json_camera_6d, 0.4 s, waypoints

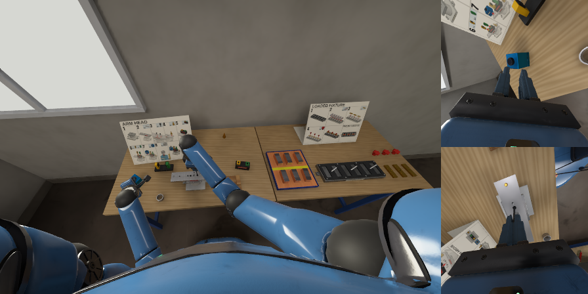R -139 116 809, 0 60 80, -7 80 -60, 4. L -460 197 785, -40 -4 91, 42 88 22, 22. Base. Camera 889, 0 -60 -80
{"right": {"position": [-0.139, 0.116, 0.809], "rotation": [0.997, 0.056, -0.043, -0.071, 0.799, -0.598], "gripper": 0.004}, "left": {"position": [-0.460, 0.197, 0.785], "rotation": [0.812, -0.477, 0.336, 0.424, 0.878, 0.223], "gripper": 0.022}, "base": [0.000, 0.000, 0.000]}

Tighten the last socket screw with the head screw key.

{"right": {"position": [-0.138, 0.117, 0.809], "rotation": [0.659, -0.605, 0.447, 0.752, 0.525, -0.399], "gripper": 0.000}, "left": {"position": [-0.460, 0.197, 0.785], "rotation": [0.812, -0.477, 0.336, 0.424, 0.878, 0.223], "gripper": 0.022}, "base": [0.000, 0.000, 0.000]}
